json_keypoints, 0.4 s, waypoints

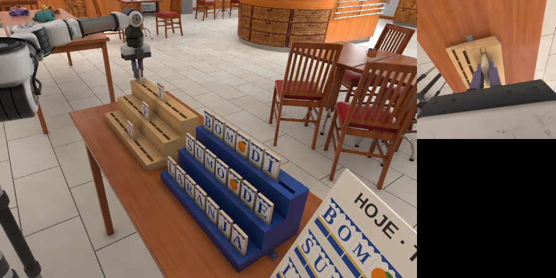R 696 413 185, 0 0 -100, 100 0 0, 12. Base. Camera 269 -709 592, 49 69 -52, 82 -57 2
{"arm": {"points": [695.3, 412.6, 305.1, 679.5, 412.8, 185.1, 711.7, 412.9, 185.2]}, "base": [0.0, 0.0, 0.000]}

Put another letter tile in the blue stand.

{"arm": {"points": [695.7, 412.4, 311.4, 685.8, 412.6, 191.4, 706.0, 412.6, 191.4]}}
